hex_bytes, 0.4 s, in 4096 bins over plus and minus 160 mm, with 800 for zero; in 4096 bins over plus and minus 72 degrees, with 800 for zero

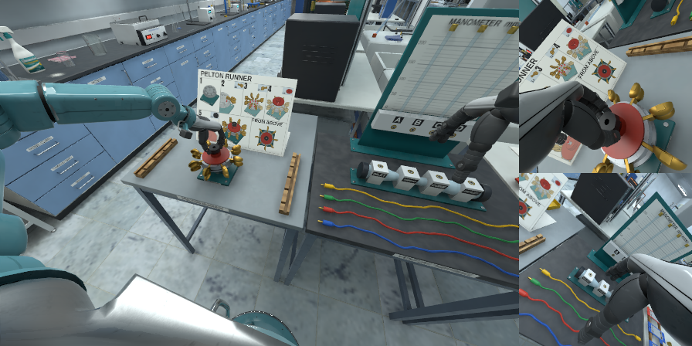R 354 220 251, 0 100 0, 34 0 94, 96, tips 15 -12 123, 21 106 124, 4 106 125. L -159 399 485, -1 100 0, -69 -1 -73, 29, tips 15 -25 124, 20 -69 125, 4 -68 125. Base. Camera 1368, 0 74 68, 100 0 0

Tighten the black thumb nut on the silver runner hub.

8008008008008008000008008008008008008008008008007FC8007F9802800BDADA0800800800800800800800800800800800800
